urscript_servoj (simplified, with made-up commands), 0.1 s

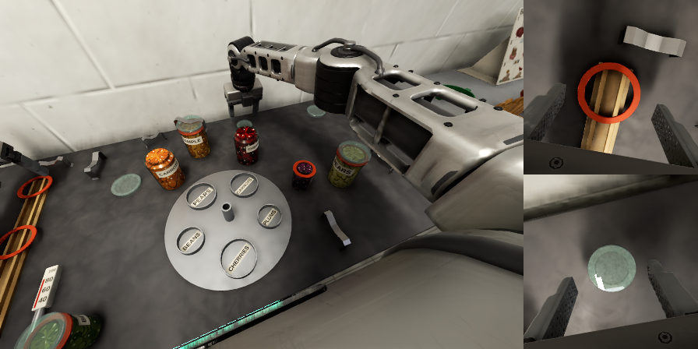R joints 87 9 -97 32 -90 72 22, 661 -160 53, 21 1 -98, 3 -100 0, 72. L joints 86 50 -93 50 -89 72 5, 585 461 60, 21 2 -98, 8 -100 0, 90. Torso joints 406. Base. Head -20 52. Camera 110 -26 422, 58 -21 -78, -34 -94 0
right: servoj([1.5111, 0.1657, -1.6930, 0.5589, -1.5678, 1.2578, 0.3830])
right: rq_move(88)
left: servoj([1.5043, 0.8760, -1.6287, 0.8766, -1.5494, 1.2480, 0.0820])
left: rq_move(47)
set_torso([0.406])
set_base([0.000, 0.000, 0.0000])
set_head([-0.3516, 0.9012])

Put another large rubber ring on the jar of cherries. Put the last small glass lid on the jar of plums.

right: servoj([1.4647, 0.1444, -1.7015, 0.5211, -1.5811, 1.2079, 0.3812])
left: servoj([1.4507, 0.8627, -1.6281, 0.8543, -1.5462, 1.1964, 0.0733])
set_base([0.000, 0.000, 0.0001])
